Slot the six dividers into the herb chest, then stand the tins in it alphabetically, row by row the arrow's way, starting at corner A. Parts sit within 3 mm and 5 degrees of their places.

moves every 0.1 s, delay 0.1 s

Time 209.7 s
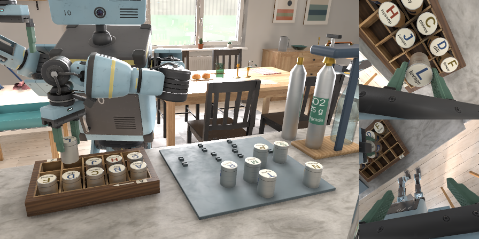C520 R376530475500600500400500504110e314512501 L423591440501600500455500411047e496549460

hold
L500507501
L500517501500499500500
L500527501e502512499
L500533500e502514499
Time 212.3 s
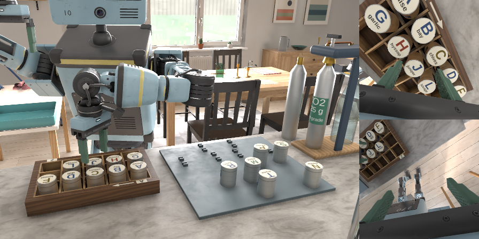C520 R376530475500600500400500504110e314512501 L444600442501600500456500410069e514554463

L552501504
L553501504e544500524
L553501504e543499527
L553501505e540501529
L552501505e537502531
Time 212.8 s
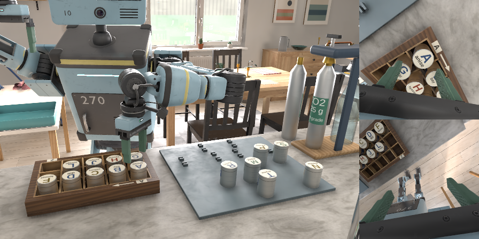C520 R376530475500600500400500504110e314512501 L476600444500600500457500410069e544555478

L552501504e536501534
L553501504
L553502505
L552501504
L552501504500499500500
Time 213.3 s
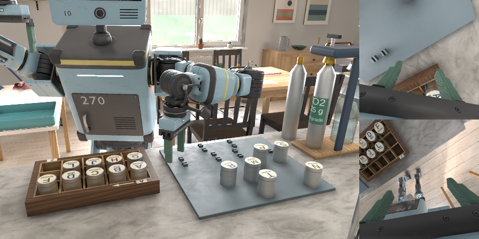C520 R376530475500600500400500504110e314512501 L501601446500600500457500410069e558556493

L553500504
L553501504
L552501504
L553501504e511497529
L553501504e509495526
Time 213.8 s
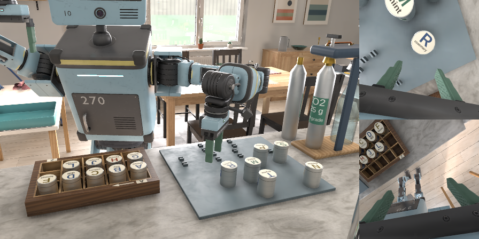C520 R376530475500600500400500504110e314512501 L533601448499600500457500409069e570557515

L551501504500499499500
L546501504
L539500503
L527501502
L516500501
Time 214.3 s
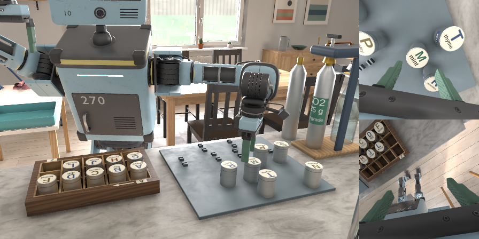C520 R376530475500600500400500504110e314512501 L555602449500600500458500409069e573556523

L508500501
hold
L500500500
hold
L499501499
L499505499
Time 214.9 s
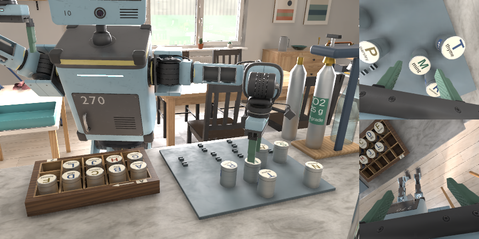C520 R376530475500600500400500504110e314512501 L558602450500600500458500409069e573556525

L499511499
L499517499
L499521499
L500517500
L500511500
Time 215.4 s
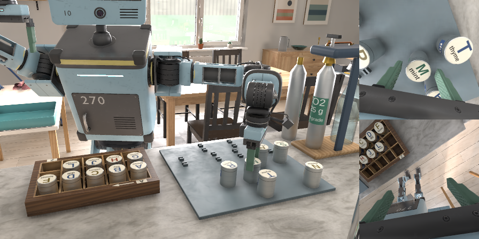C520 R376530475500600500400500504110e314512501 L558610449500600500458500409069e573558524

L500505500
hold
hold
L500500500500500500470
hold
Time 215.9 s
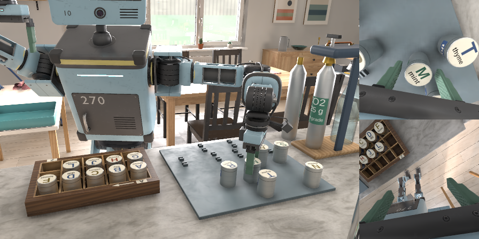C520 R376530475500600500400500504110e314512501 L558612449500600500458500409061e573558524

hold
hold
L500498500
L500492500
L500483500
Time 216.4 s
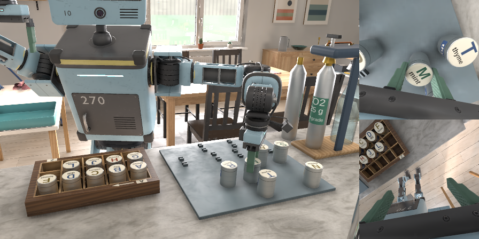C520 R376530475500600500400500504110e314512501 L558610449500600500458500409047e573558524

L497469500
L492458499500500500490
L480458498
L466466496500501500500
L455480495
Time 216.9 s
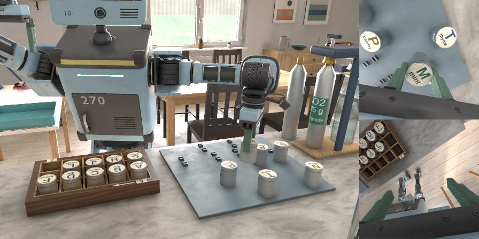C520 R376530475500600500400500504110e314512501 L551593449500600499458500409047e572556522

L449492494e492495475
L447499494e491494475
L447500494
L447501494
L447501494
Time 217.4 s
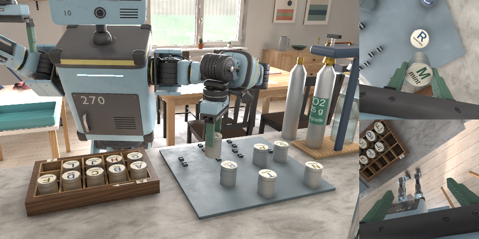C520 R376530475500600500400500504110e314512501 L523589446501600500458500409047e568553508

L447501494
L447501495
L447501495e475496466
L447501494500501500500e473494467
L447500494
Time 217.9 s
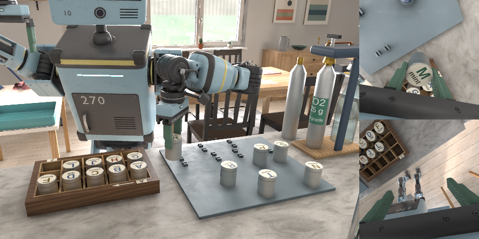C520 R376530475500600500400500504110e314512501 L494590443501600500457500410047e556552490

L447501494
L447501494
L447501494
L447500494e461496475
L447500494e457494477
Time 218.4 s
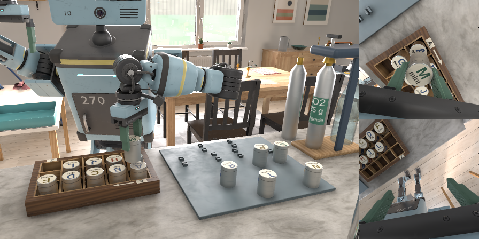C520 R376530475500600500400500504110e314512501 L465590440501600500457500410047e536551473

L447500494500501501500e456495480
L447501495
L448501495
L448501494
L447501494
